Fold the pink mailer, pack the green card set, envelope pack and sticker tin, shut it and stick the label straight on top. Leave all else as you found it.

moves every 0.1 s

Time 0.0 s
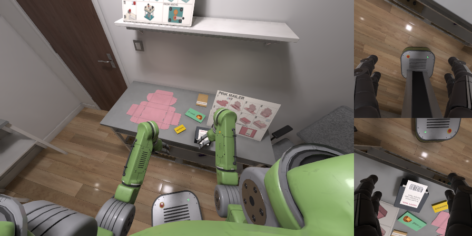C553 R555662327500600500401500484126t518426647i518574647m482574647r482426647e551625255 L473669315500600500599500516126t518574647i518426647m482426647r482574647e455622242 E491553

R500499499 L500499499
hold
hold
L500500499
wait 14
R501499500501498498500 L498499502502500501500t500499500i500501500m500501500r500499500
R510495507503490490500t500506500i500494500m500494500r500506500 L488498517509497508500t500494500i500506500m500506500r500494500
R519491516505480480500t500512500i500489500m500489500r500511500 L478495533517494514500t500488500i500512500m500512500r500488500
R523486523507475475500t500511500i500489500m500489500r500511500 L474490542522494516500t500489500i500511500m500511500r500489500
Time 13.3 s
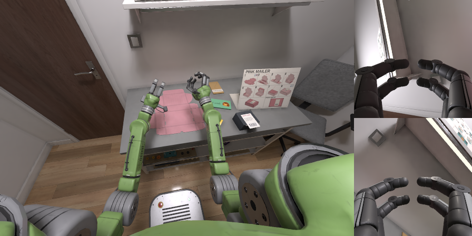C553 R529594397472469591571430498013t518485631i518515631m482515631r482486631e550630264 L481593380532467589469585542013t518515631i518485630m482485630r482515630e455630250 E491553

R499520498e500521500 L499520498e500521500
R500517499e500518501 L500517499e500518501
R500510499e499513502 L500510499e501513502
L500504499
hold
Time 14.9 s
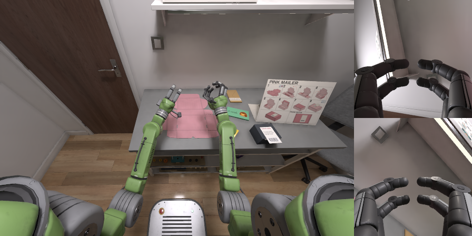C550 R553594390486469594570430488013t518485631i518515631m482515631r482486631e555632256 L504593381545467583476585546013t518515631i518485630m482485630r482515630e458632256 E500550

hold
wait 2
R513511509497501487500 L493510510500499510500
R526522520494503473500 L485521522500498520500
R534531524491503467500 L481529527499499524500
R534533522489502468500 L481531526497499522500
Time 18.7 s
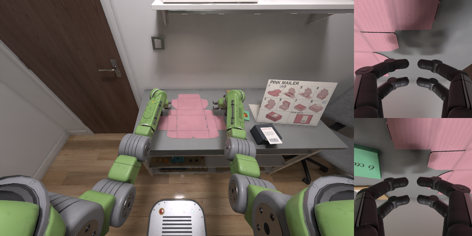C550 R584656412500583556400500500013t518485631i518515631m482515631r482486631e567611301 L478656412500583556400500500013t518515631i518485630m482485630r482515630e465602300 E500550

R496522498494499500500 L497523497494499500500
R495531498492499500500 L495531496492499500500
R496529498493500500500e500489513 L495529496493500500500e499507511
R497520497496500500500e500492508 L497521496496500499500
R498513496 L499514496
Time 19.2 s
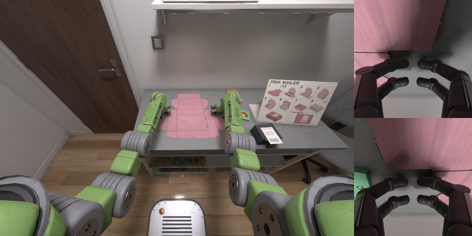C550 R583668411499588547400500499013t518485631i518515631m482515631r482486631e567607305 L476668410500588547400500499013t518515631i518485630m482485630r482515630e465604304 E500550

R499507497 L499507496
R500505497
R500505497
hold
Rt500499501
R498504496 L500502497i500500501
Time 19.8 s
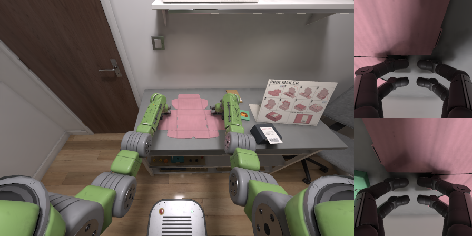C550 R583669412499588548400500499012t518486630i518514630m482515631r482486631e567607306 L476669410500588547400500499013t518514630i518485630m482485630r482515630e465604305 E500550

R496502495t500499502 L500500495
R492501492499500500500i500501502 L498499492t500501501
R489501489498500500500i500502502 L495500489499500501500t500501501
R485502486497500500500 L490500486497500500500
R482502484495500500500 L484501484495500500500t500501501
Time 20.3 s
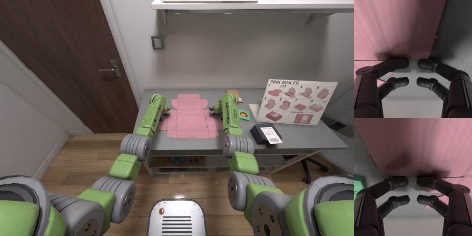C550 R579669408500589545400500499013t518485631i518514631m482515631r482486631e565609303 L475669406499589545400500499013t518515631i518486631m482485630r482515630e463606301 E500550

R479503482493500500500 L480501482493500500500
R477503480492500500500 L478501480492500500500
R476503479492499500500i500502501 L476501478492499500500
R475503478492499500500 L476501478492499500500
R475503477492500500500 L476501478492500500500
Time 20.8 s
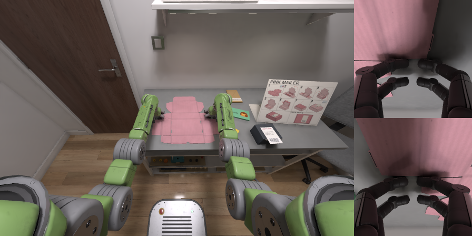C550 R568670399499594534400500498013t518485631i518514630m482515631r482486631e560610300 L464670396499594534400500498014t518515631i518485631m482485630r482515630e459606297 E500550

R476503477492500500500i500503501 L477501478492500500500
R476503478492500500500 L477501479492500500500
R476503478492500500500 L477501479492500500500
R477503479492500500500 L478501480493500500500
R480503481493500500500i500503502 L481501482494500500500
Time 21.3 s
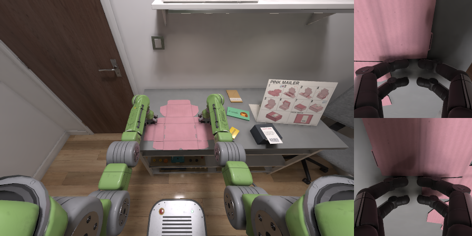C550 R556670388500598521400500498013t518485631i518514630m482515631r482486631e555610297 L452671385500598521400500499014t518515631i518485631m482485630r482515630e454605294 E500550

R483502483494500500500t500500499 L484501485494500500500t500500499
R487502486495500500500 L488500488495500500500
R493499492496500501500 L493497495497500500500
R501494500 L499491503498500499500
R502491504497500503500 L506489506497500497500
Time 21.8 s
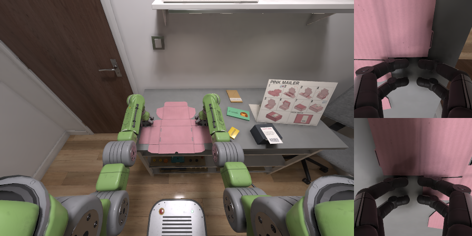C550 R552670383499599514400499498015t518485630i518516632m482515631r482486631e553609297 L447670381500599514400501499014t518515630i518485631m482485630r482515630e452603295 E500550

R496493503494499507500i500499500 L513493503494500493500e498490519
R489497499491499511500i500498499 L518497500492500490500
R487498498491499512500 L520499499491501488500
R489498498493499509500 L516498498493501490500
L508499498
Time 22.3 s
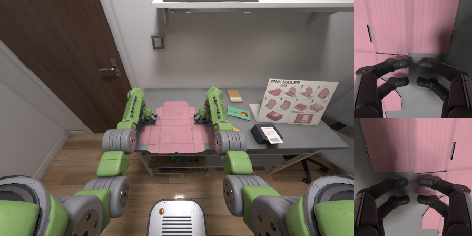C550 R547668383484599501401484498014t518485630i518515631m482515631r482486631e555601305 L456667381516599501401516499014t518515630i518485631m482485630r482515630e451596303 E500550

R498498497499500502500
hold
R500499498
hold
hold
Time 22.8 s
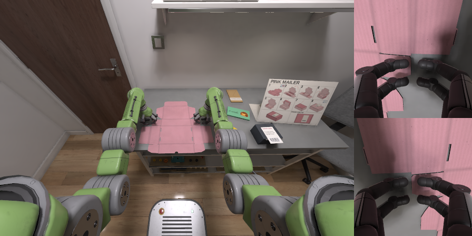C550 R546667383482598500402482498014t518485630i518515631m482515631r482486631e555600306 L456667381517599501401517499014t518515630i518485631m482485630r482515630e451596304 E500550

L500499498
hold
hold
hold
hold
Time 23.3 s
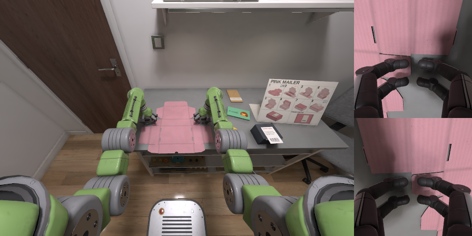C550 R546667383482598500402482498014t518485630i518515631m482515631r482486631e555600306 L456667381517599501401517498014t518515630i518485631m482485630r482515630e451596304 E500550

R499502499 L503502499
R498505500 L505505500
R497507500 L506507500
R497506500 L506506500
R494503500 L508503500
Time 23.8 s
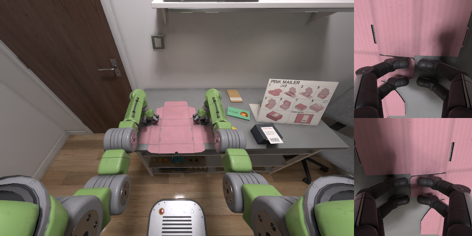C550 R545670383482598500402482498014t518485630i518515631m482515631r482486630e555601306 L459670382517599500401517499014t518515630i518485631m482485630r482515630e452597304 E500550

R491500499 L509500499
R493497498 L507496498
R496494498 L504493498t500499500
R497490499500500500500t500502500 L503490499t500498500
R496487499 L504488499r500497499
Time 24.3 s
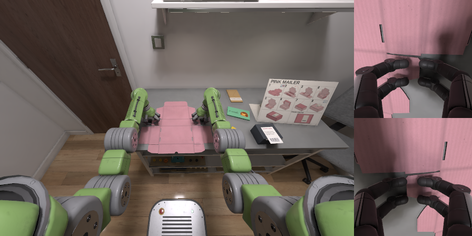C550 R543668384483599500402483498016t518483631i518515631m482515631r482483632e554600306 L461667382517599501401517498016t518517631i518485631m482485630r482517631e453596304 E500550

R494484499t500503499r500503499 L506485499t500497499r500496499
R491482499t500504499 L508482499t500496499
R488482498t500504498r500504498 L511481499t500495498r500495498
R486483498t500505498r500505498 L514483499r500495498
R484486498 L516486499
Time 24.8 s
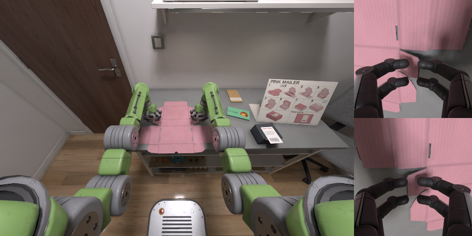C550 R539659384483599500401483498014t518485630i518515631m482515631r482485630e552596306 L465658382517599501401517499013t518514630i518485631m482485630r482514630e454592304 E500550

R482489499t500504499 L518489499t500497499r500497499
R478496499500500504500 L521496499500500495500
R476502498500500508500 L523502499500500492500
R474506498499500510500t500500502 L524505499499500490500t500501502
R474508498498500511500t500497504r500497503 L525508499499500490500t500503504r500502503
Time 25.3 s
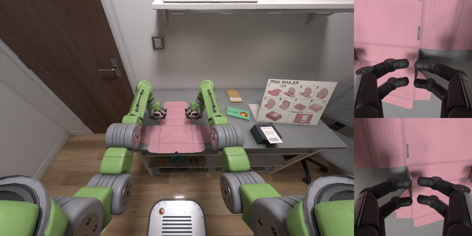C550 R528655385473596501404473498007t518492626i518515631m482515631r482492626e550594308 L476655384527596501404527499008t518509626i518485631m482485630r482509626e457590306 E500550

R475511498499500511500t500495506r500495505 L525510499499500489500t500505506r500505505
R478513498499500510500t500493507r500493506 L523513498499500489500t500507507r500507506
R479507500500500510500t500496503r500497502 L521508500500500489500t500503501r500505503
R482508497500500510500r500499500 L518509497501500491500r500502501
R486511496t500499500 L514511497501500494500r500500499
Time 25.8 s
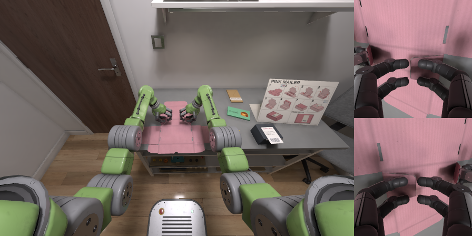C550 R517661383457590499410457498015t518484633i518515631m482515631r482486631e549597306 L487661382542591501409542498014t518515631i518485631m482485630r482516632e457593304 E500550

R491513497t500500499 L510513498
R494513499501500501500t500500499 L505513499
R498512500t500500499 L502512499
R499507500t500500499 L501507499
R501500499 L500499499
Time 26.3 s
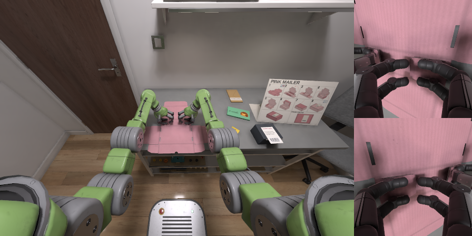C550 R515666383456590499410456498014t518485631i518515631m482515631r482486631e548600307 L489666382544590501410544498014t518515631i518485631m482485630r482515631e458596305 E500550

R506484498500500498500e501500500 L494483498500500502500t500499500
R514469498500500495500 L486469498500500504500
R526466499500500491500t500501500 L475466498500500508500
R535471498500500488500 L465472497500500513500t500503500i500497500m500497500r500503500
R542479491500500484500 L460479490500500517500t500509500i500492500m500492500r500508500
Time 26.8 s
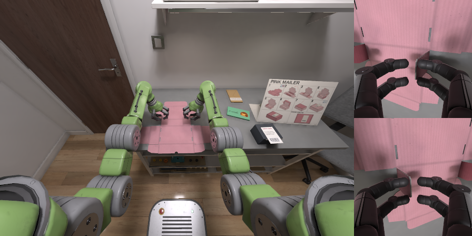C550 R527653383469595500405469498014t518486631i518515631m482515631r482486631e550596306 L477653382531595501405531498016t518516631i518484631m482484630r482516631e457590304 E500550

R542485484501499481500 L462485482499500519500t500514500i500487500m500487500r500513500
R533492476503492482500 L482490472499500518500t500516502i500483503m500483503r500516503
R520496472506483486500 L506493467500500516500t500514507i500482510m500483510r500518510
R509501469508477489500 L527499466500500513500t500517515i500486513m500486514r500514513
R504503469509475490500 L539505470499500511500t500515512i500486510m500486511r500514510
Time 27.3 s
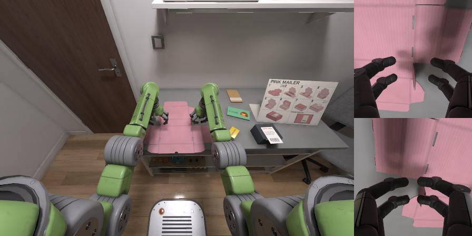C550 R539651371493600507404495473013t518486631i518515631m482515631r482486631e550602293 L476650368504600501400504498066t518542643i518460642m482460643r482541642e461590292 E500550

R501504469509474490500 L544517480t500511506i500488506m500487506r500512506
R499505469508473490500 L542526491t500505502
R497506469508473491500 L531525497
R495506468508474491500t500497500i500502500m500503500r500497500 L519516500500500500500t500502500
R492507467509474491500t500492500i500508500m500508500r500491500 L509507499
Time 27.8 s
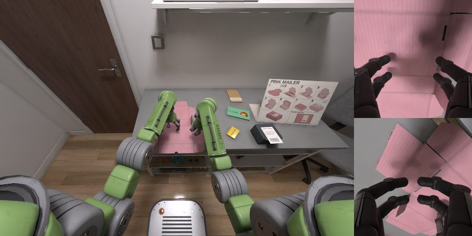C550 R539654355503597522427517434016t518484631i518516631m482516631r482484631e549615271 L492660364500600500400500498085t518550647i518449646m482449646r482551646e469594290 E500550

R489508466509474491500t500490501i500509500m500509500r500490500
R487510466509474491500m500507500
R484511466508474491500t500497500
R483513466508474491500
R482513466509474491500
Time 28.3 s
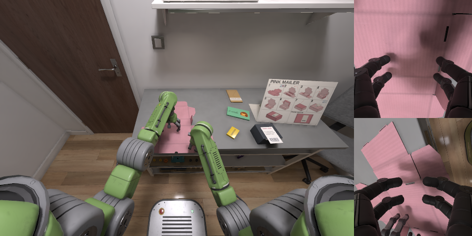C550 R531659339504592540469539413033t518475631i518524631m482524631r482475631e552625247 L492660365500600500400500498085t518550647i518449646m482449646r482551646e470594291 E500550

R482513466509473491500
R483512467508475492500
R488508476506482494500
R493505487504490497500
R497502495
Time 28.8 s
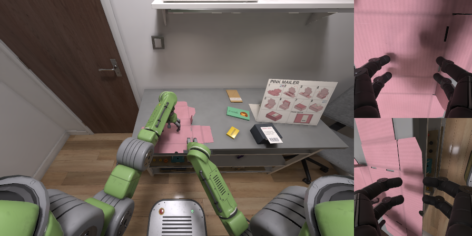C550 R525664328499586550502550414033t518475631i518524631m482524631r482475631e560628231 L492660365500600500400500498085t518550647i518449646m482449646r482551646e470594291 E500550

R499500498500499500500
hold
hold
L500499499
hold
hold
R500500499
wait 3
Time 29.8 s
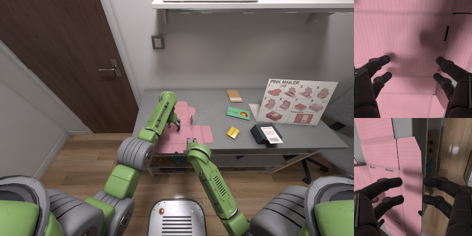C550 R525664327499586550502550414033t518475631i518524631m482524631r482475631e561628230 L492660365500600500400500498085t518550647i518449646m482449646r482551646e470594291 E500550

R500508499e500499501 L500509499500501500500e500509500
R500517499e500498499 L500518498e500517500
R500522499e501498498 L500519498e500518500
R499519500e501498498 L500513499e500513500
R500512505e501498499 L500510499e500510500
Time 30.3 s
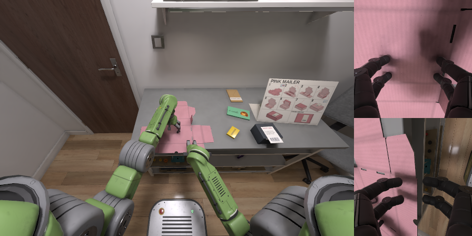C550 R525670328499587550502550413033t518475631i518524631m482524631r482475631e561626229 L492665365500600500400500499085t518551647i518450646m482449646r482551646e470599291 E500550

R500504509e498498502 L500511498e500510500
R500500513500501500500 L499512498
R499499514 Li500499501r500499501
R499494510 Lm500499501
R500488504 Li500498501
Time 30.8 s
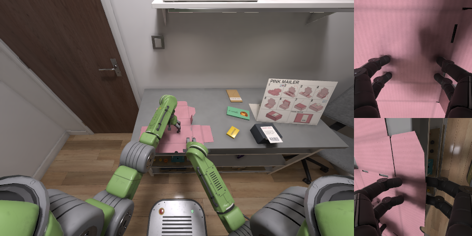C550 R525671334500586550501550414033t518475631i518524631m482524631r482475631e558626234 L493666366500600501400500499085t518551646i518450646m482450646r482552646e470601292 E500550

R500482502
R500480504t500503499i500499499r500501499 Lr500499502
R499479506499500500500t500502500i500497499m500497499r500502500
R499480508498500500500t500503500i500498499m500498499r500503500 Li500498502
R499482511497500500500t500502499i500495497m500495497r500503499 L499513498r500499501
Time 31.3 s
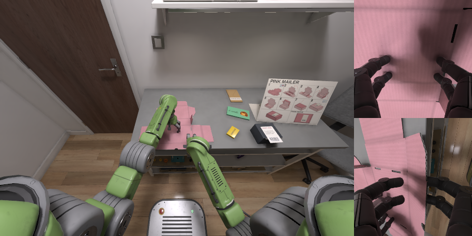C550 R525662336500587550501550413032t518478631i518526632m482527632r482477631e557624237 L493665366500600501400500499085t518551646i518450646m482450647r482551647e470601292 E500550

R499484514497500500500t500506497i500488494m500488494r500509496
R499485518497500500500t500510495i500480490m500480490r500516492 Li500497501m500499500r500498501
R500488520497500500500t500510495i500480489m500480489r500516491
R499493521497500500500t500509496i500482490m500482490r500513493 Li500497501m500500499
R499497522497500500500t500504499i500491496m500490495r500505498
